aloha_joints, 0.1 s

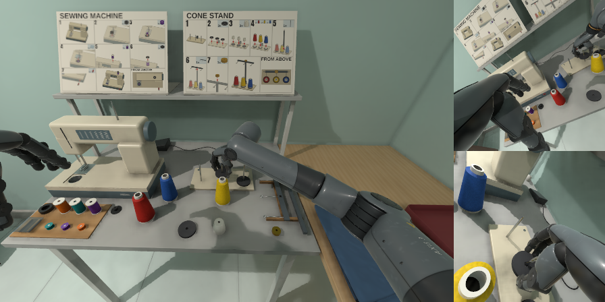R joints 61 35 -52 85 59 -64 16, 679 -14 69, -1 -1 -100, 76 65 -1, 45, tips 17 14 124, 26 76 125, 6 76 125, -14 43 57. L joints -9 83 58 127 -87 99 -145, 360 299 319, 6 -4 -100, -100 -7 -5, 96, tips 17 13 122, 29 -106 123, 6 -107 125, -18 -107 121. Torso joints 535. Base. Head -3 34. Camera 139 -5 528, 83 -4 -56, -5 -100 0
[-0.155, 1.455, 1.008, 2.218, -1.518, 1.730, -2.530, 1.00, 0.017, 0.013, 0.122, 0.029, -0.106, 0.123, 0.006, -0.107, 0.125, -0.018, -0.107, 0.121, 1.064, 0.604, -0.901, 1.491, 1.025, -1.114, 0.274, 0.47, 0.017, 0.014, 0.124, 0.026, 0.076, 0.125, 0.006, 0.076, 0.125, -0.014, 0.043, 0.057, 0.535, 0.000, 0.000, 0.000, -0.054, 0.593]

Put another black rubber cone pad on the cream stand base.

[-0.155, 1.455, 1.008, 2.217, -1.518, 1.731, -2.530, 1.00, 0.017, 0.013, 0.122, 0.029, -0.106, 0.123, 0.006, -0.107, 0.125, -0.018, -0.107, 0.121, 1.026, 0.585, -0.923, 1.467, 0.991, -1.067, 0.266, 0.32, 0.017, 0.027, 0.122, 0.026, 0.070, 0.124, 0.006, 0.071, 0.124, -0.013, 0.043, 0.057, 0.535, 0.000, 0.000, 0.000, -0.054, 0.593]
